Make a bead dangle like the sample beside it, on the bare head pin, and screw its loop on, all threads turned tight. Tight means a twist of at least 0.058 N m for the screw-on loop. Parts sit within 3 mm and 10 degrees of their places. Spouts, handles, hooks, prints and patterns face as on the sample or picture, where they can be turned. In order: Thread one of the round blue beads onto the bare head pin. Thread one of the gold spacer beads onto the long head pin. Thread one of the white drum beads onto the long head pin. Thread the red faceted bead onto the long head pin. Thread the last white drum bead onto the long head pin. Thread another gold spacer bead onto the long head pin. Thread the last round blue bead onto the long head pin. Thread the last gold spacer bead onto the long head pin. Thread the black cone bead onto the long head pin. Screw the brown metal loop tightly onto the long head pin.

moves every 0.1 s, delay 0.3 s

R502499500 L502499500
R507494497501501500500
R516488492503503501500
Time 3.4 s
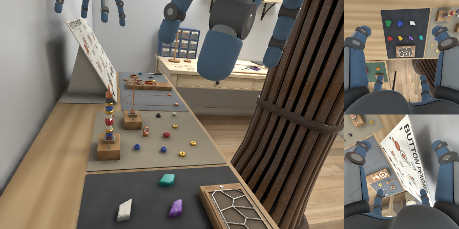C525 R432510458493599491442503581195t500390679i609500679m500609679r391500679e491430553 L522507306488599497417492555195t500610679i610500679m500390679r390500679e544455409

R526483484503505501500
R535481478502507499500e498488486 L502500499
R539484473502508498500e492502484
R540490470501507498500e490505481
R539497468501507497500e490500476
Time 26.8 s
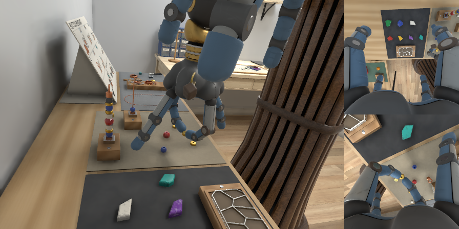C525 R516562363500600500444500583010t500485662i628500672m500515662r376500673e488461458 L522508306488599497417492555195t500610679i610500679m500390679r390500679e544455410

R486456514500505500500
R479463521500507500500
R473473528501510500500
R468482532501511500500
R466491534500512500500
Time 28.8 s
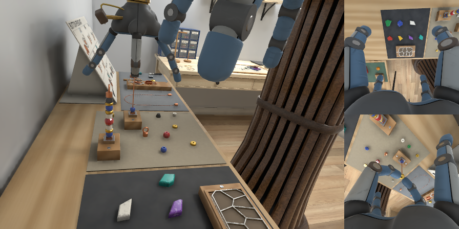C525 R479542397500600500484500599010t500485662i625500673m500515662r378500674e477446499 L522507306488599497417492555195t500610679i610500679m500390679r390500679e544455410

hold
hold
hold
R501500500
R501502500
R502503500
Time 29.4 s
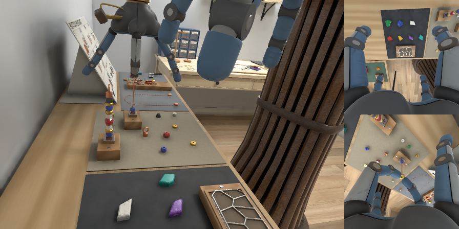C525 R478542397500600500484500599010t500485662i625500673m500515662r378500674e477445499 L522507306488599497417492555195t500610679i610500679m500390679r390500679e544455410

R502503500
R502504500
R502506499
R502511499t500503498i507500496m500497499r501500500
R501516500
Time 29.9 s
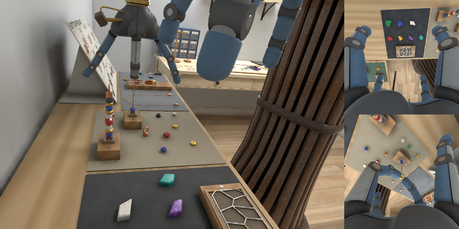C525 R478544397500600500484500599010t500485662i625500673m500515662r378500674e477446499 L522507306488599497417492555195t500610679i610500679m500390679r390500679e544455410

R501523500
R502529500
R502532499i499500500m500496497
R502529499
R502522500i497500502
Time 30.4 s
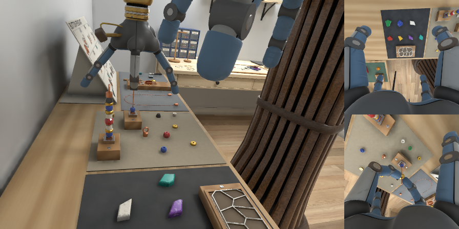C525 R478553397500600500484500599010t500486662i631500669m500516663r379500674e477451497 L522507306488599497417492555195t500610679i610500679m500390679r390500679e544455410

R502515500i495500503
R502507500
hold
R501499500
Ri498500501
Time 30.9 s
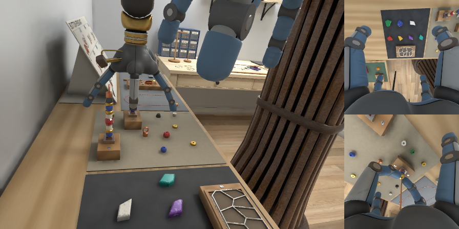C525 R479566397500600500484500599010t500486662i627500672m500516663r379500674e477459495 L522507306488599497417492555195t500610679i610500679m500390679r390500679e544455410

hold
Rt500502499m500497498
Rt500501500i501500500m500499500
Rt500499500m500501500
Rt500498500m500502500
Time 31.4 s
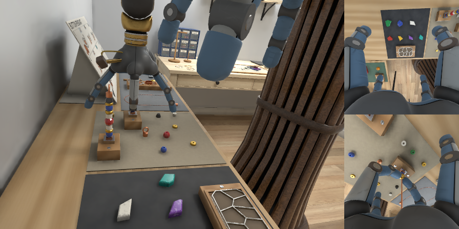C525 R479566397500600500484500599010t500486662i624500673m500516663r379500674e477459495 L522507306488599497417492555195t500610679i610500679m500390679r390500679e544455410

Rt500497500m500503500
Rt500495500i505500497m500505500r494500497
Rt500495500i510500493m500505500r486500492
Ri511500493r484500490
Rt500498501i510500492r485500489
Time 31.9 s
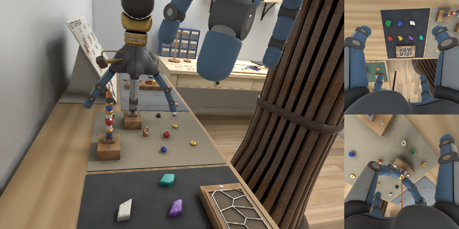C525 R479566397500600500484500599015t500483662i625500673m500518663r379500674e477459495 L522507306488599497417492555195t500610679i610500679m500390679r390500679e544455410

Ri511500491r488500491
R502497500i509500492r491500493
R501486500t500499500i507500494
R501473500
R502460500
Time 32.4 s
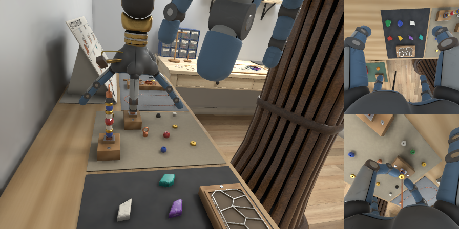C525 R479566397500600500484500599024t500479663i641500662m500522663r357500660e477459495 L522507306488599497417492555195t500610679i610500679m500390679r390500679e544455410

R503452500
R506448502
R511451506
R523466514
R536484522
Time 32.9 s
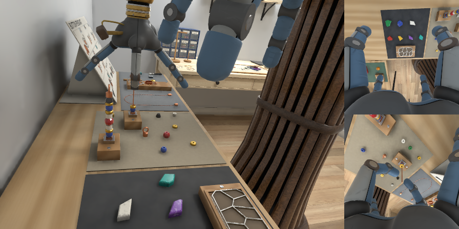C525 R479547397500600500484500599024t500478663i645500658m500522663r355500658e477450498 L522507306488599497417492555195t500610679i610500679m500390679r390500679e544455410

R542501525
R543512526
R541523524
R536531521
R529539517
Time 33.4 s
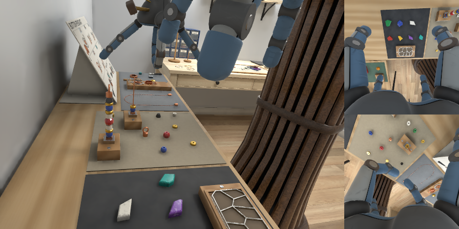C525 R495537408499600500484500599025t500478663i645500658m500522663r355500658e478439506 L522507306488599497417492555195t500610679i610500679m500390679r390500679e544455410

R522544513
R516548509
R511548506
R506542503
R503533501
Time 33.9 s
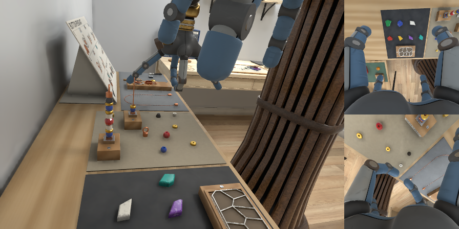C525 R510557418500600500484500599025t500478663i645500658m500522663r355500658e477446509 L522507306488599497417492555195t500610679i610500679m500390679r390500679e544455410

R502518501
hold
hold
hold
R501506499
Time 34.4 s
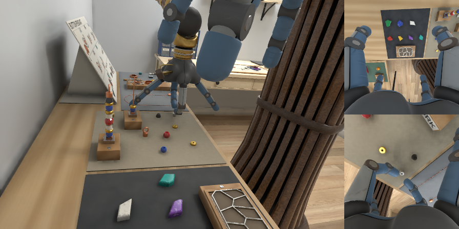C525 R512575419500600500484500599025t500478663i645500658m500522663r355500658e476459506 L522508306488599497417492555195t500610679i610500679m500390679r390500679e544455410

R501514499
R502514500
R502509500
R502504500
hold
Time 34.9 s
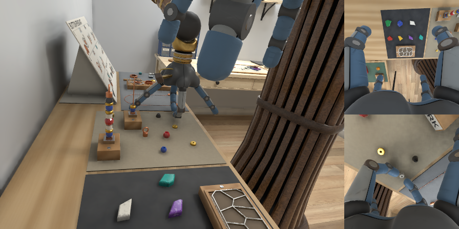C525 R512579419500600500484500599025t500478663i645500658m500522663r355500658e476462506 L522507306488599497417492555195t500610679i610500679m500390679r390500679e544455410

R501499500
hold
Rt500503500m500498500
Rt500505500m500495500
Rt500505500
Rt500505500m500495500
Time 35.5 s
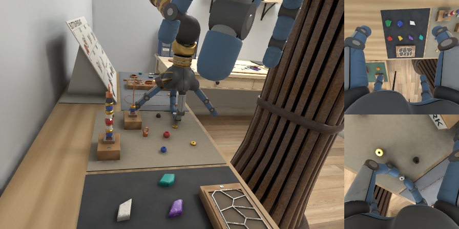C525 R512580419500600500484500599024t500478663i645500658m500522663r355500658e476463505 L522507306488599497417492555195t500610679i610500679m500390679r390500679e544455410

Rt500504500m500495500
Rt500502499i499500501m500497498r501500501
Rt500502498i494500505m500496497r506500505
R501498500t500503498i492500506m500496497r508500506
R501494500i492500506r508500506
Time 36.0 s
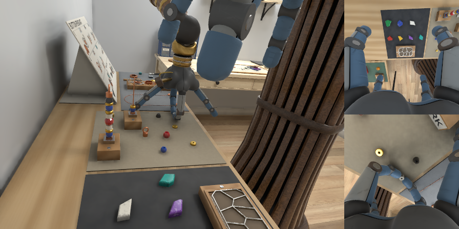C525 R512580419500600500484500599011t500485663i645500658m500516663r355500658e476463505 L522507306488599497417492555195t500610679i610500679m500390679r390500679e544455410

R501484500i492500506r508500506
R501473499r508500505
R498461497i494500504r508500505
R495454495i493500505r507500504e501474506
R490452492500499500500e502475505
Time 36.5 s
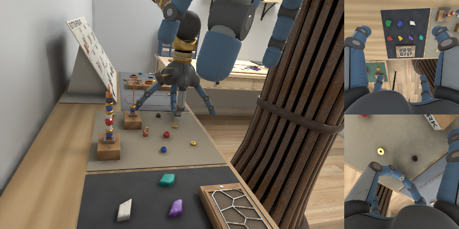C525 R512576419500600500484500599010t500486662i635500666m500515662r365500666e476461506 L522508306488599497417492555195t500610679i610500679m500390679r390500679e544455410

R484454489501498500500e503475500
R477458484501498500500e503479496
R471464479500498500500e502486493
R465473476500497500500e501493488
R461482475500497500500e500500484
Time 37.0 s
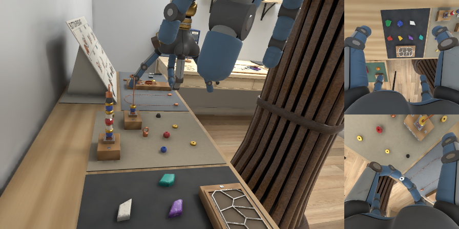C525 R506552415500600500482500598010t500486662i628500671m500515662r373500671e477447509 L522508306488599497417492555195t500610679i610500679m500390679r390500679e544455410

R460489473500497501500e499506481
R463494474500497501500
R473502481
R485506490
R494505496
